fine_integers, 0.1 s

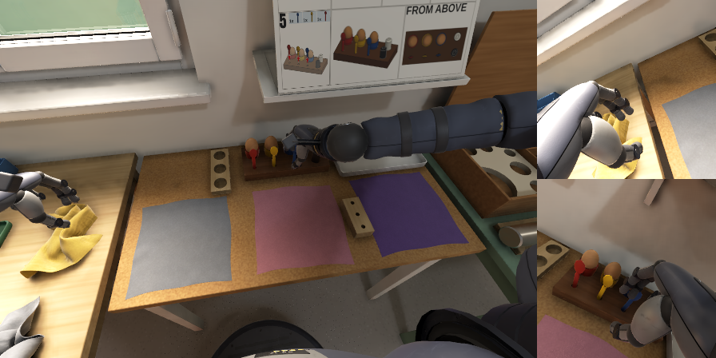R 552 -155 141, 17 22 -96, 98 -1 17, 42, tips 15 18 125, 24 75 125, 7 75 125, -10 40 66, -21 39 59. L 429 343 200, 3 -16 -99, -99 -14 0, 41, tips 15 -19 124, 24 -75 126, 6 -75 126, -10 -40 67, -22 -39 60. Base. Head -10 52. Camera 124 -13 609, 61 -11 -79, -17 -98 0
55154,-15521,14061,-21696,-21822,-4385,4202,1498,1831,12451,2372,7527,12534,677,7538,12484,-962,4046,6603,-2103,3915,5924,42949,34257,20019,22857,-19864,1960,4109,1520,-1897,12433,2362,-7530,12572,586,-7483,12559,-974,-4014,6651,-2153,-3922,5983,0,0,0,-1745,9079

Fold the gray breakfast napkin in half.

52755,-12537,13820,-21406,-22071,-3786,4218,1507,1848,12365,2372,7533,12532,674,7544,12480,-969,4063,6520,-2164,3916,5872,42847,33270,18152,22499,-20320,1857,4109,1533,-1865,12437,2353,-7458,12593,584,-7500,12564,-988,-4013,6578,-2138,-3923,5992,0,-1,0,-1745,9076
